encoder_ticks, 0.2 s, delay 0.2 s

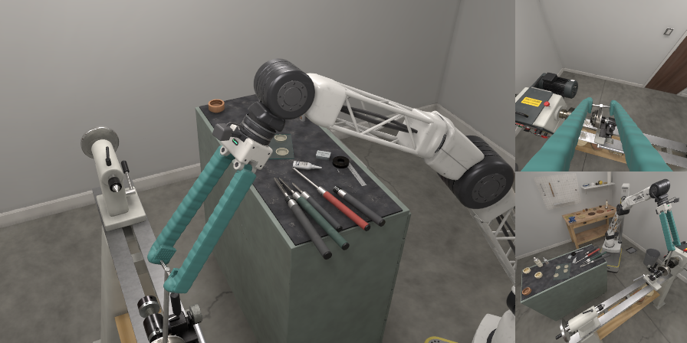R joints -34 29 35 11 79 -17, 906 661 496, 39 48 -79, 79 -62 1, 59. Torso joints 238. Camera 487 1253 1262, 29 -74 -60, -93 -36 -1
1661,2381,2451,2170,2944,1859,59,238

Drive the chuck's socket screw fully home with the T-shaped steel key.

1648,2345,2499,2119,3007,1870,50,238
